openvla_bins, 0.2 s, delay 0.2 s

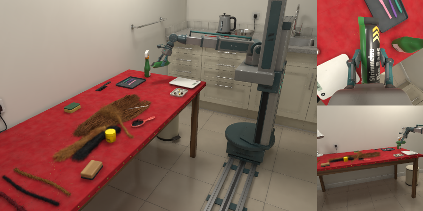R 16 -347 2153, -45 86 23, -55 -46 70, 49. Base. Camera 1539, -2 -90 -44

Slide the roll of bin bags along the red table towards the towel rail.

129 151 140 128 128 128 106 128 128 128
